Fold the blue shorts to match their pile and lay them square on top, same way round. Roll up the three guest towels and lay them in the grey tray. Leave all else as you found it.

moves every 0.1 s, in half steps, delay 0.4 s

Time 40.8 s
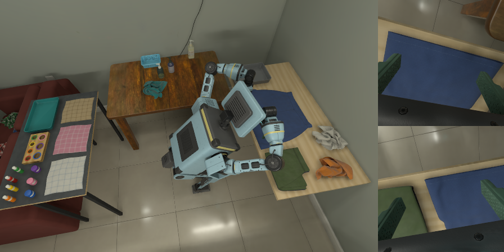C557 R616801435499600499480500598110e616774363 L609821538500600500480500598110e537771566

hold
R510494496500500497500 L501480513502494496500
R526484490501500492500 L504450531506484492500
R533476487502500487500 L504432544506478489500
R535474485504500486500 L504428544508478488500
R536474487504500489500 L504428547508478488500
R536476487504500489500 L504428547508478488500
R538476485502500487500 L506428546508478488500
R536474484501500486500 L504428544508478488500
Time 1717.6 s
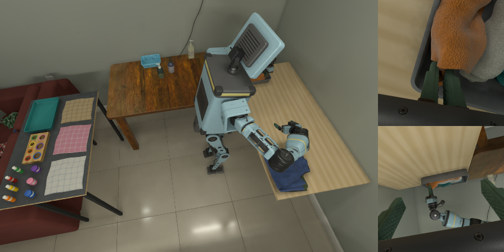C557 R656795447489557581401500486110e610738351 L670833606501600501472499596008e599746612

hold
hold
hold
L499494496497500500500
L499488493494500500500
L498486491492500499500
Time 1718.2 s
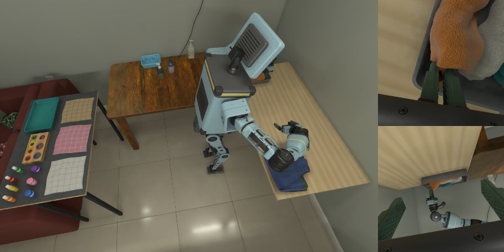C557 R656795447489557581401500486110e610738351 L669831606500600501472500596008e598745613

L498488491492502499500
L501488492492502499500
L501490492490500501500
L501496492489500499500
L501500492490500498500
L503502492489498499500e499500499
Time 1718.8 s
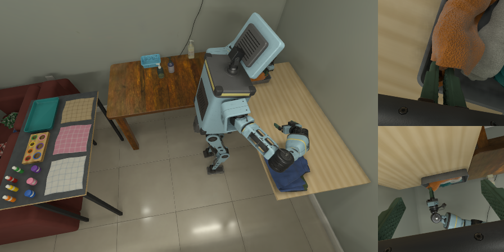C557 R656795447489557581401500486110e610738351 L669828604501600496473505596008e597744614

L503506492487498498500
L503510492487498498500
L503512495489498499500
L506512498492498499500
L506514500
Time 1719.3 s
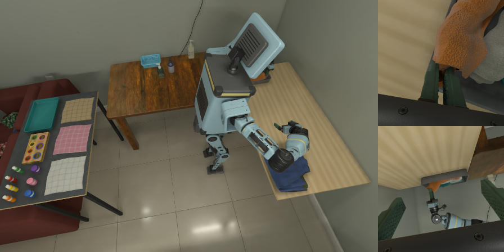C557 R656795447489557581401500486110e610738351 L669827602502599486472514595008e596744615

L504518502497498500500
L504518504
L504518507500498500500
L504518507
L502518506503500500500
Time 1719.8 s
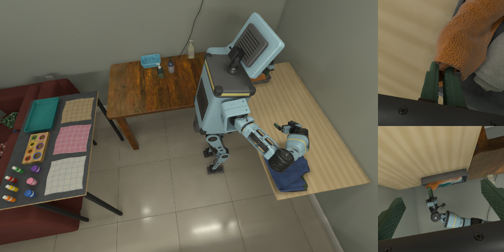C557 R656795447489557581401500486110e610738352 L670830601503598478471522593008e597748614

L502516509
L502516509503500500500
L502516509506500500500
L501516507506500500500
L501514507504498502500
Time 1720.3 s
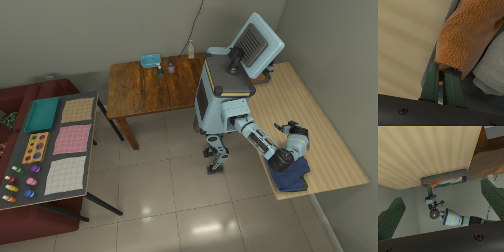C557 R656795447489557581401500486110e610738352 L671835603503598479470521593008e599750612

L501514507506498500500
L501514504506500500500
L501514504506500500500
L500514506506500500500
L500514506506500500500
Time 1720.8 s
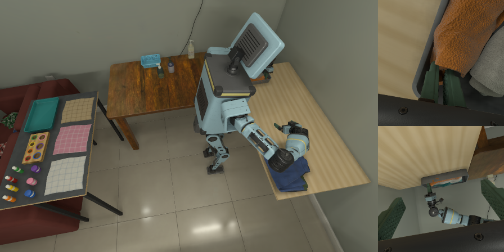C557 R656795447489557581401500486110e610738352 L672840605502599484469516594008e601753609

L500512503506500500500
L500512503506500500500
L500510503
L500508503
L501506501501500501500
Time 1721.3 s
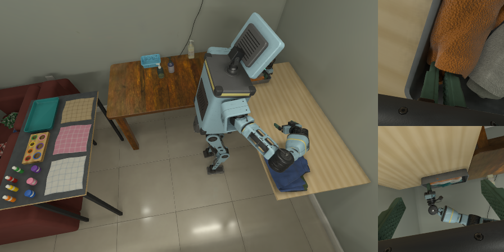C557 R656795447489557581401500486110e610738352 L672843606502599488469512594008e602754608

hold
hold
L500504503503500497500
L500504506506498498500
L499504508506498500500
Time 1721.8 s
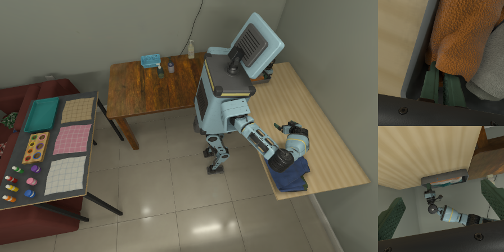C557 R656795447489557581401500486110e610738352 L672844607501600491469509595008e603755607

L498504510506500500500
L498504510506500500500
L498504510506500500510
L498504507504500502508
hold
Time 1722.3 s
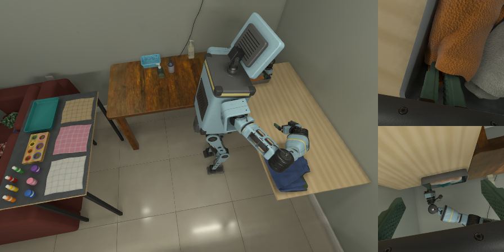C557 R656795447489557581401500486110e610738352 L672844608501600493469507595008e603754608

hold
L499502501500500500508
L499502501503500500500
L500502500
L501502499504500502500
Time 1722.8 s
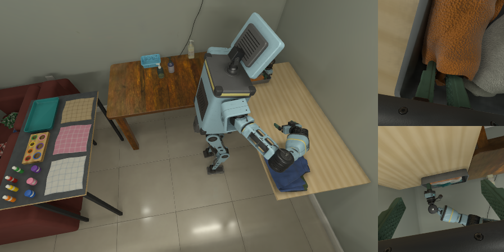C557 R656795447489557581401500486110e610738352 L672844609501600497469504595016e603754608

L500500500506500500500
L501494499
L503488500
L504480502
L506474500
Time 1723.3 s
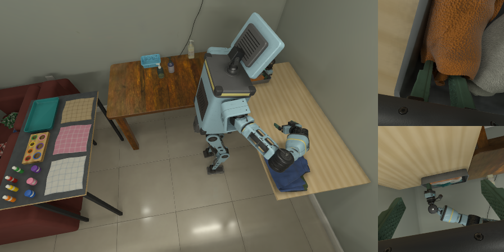C557 R656795447489557581401500486110e610738352 L672844609500600499469501595024e603753607

L504470499
L503466500500500500503
L500460500500494500500
L497456497500488500507e494468511
L493452498500480500500
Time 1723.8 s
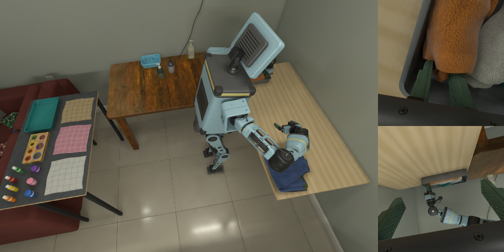C557 R656795447489557581401500486110e610738352 L673839609501600500469500595024e603750609

L489450496499474501512
L483448493499470501500
L481444490500466500514
L474444488500464500500
L468446485500464500516
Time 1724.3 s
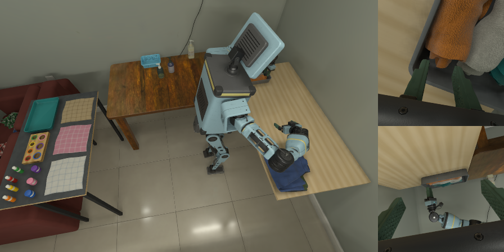C557 R656795447489557581401500486110e610738352 L672829609501600501460500592034e601743611

L466446482500462500500
L464450481499464499516
L460452479497464500500
L459456478499464501513
L462460478500464500500e469478514
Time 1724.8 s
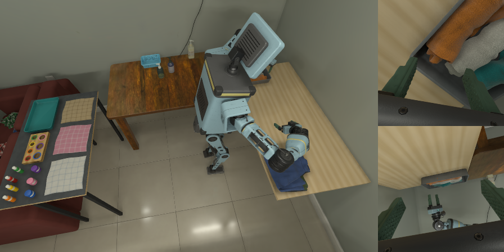C557 R656795447489557581401500486110e610738352 L666813606501600501433500575074e593735617

R500500500 L463466479500464500508
L464470481499464501500
L469474482499464501500
L474480483499466501500
L480484486500468500500
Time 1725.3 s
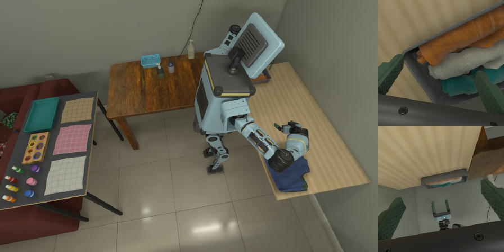C557 R656795447489557581401500486110e610738351 L655801600501600501412501547102e583729623

L486488491500474500500
L492492494500480500500
hold
hold
L500500500
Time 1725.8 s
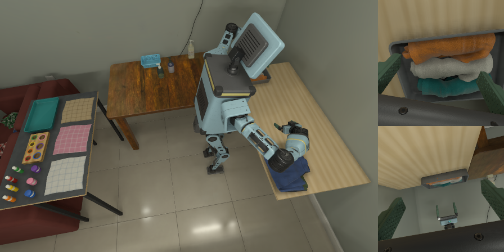C557 R656795447489557581401500486110e610738351 L647794595501600501401501513110e576727625

hold
hold
hold
hold
hold
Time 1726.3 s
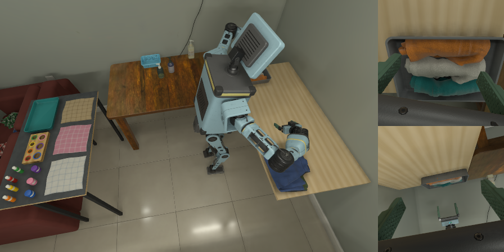C557 R656795447489557581401500486110e610738351 L646793595500600501400500507110e576727625

hold
hold
hold
hold
hold
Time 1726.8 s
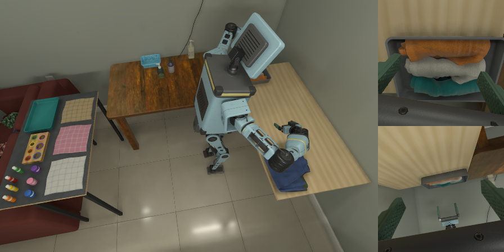C557 R656795447489557581401500486110e610738351 L646793595500600501400500507110e576727625

hold
hold
hold
hold
hold
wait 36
done
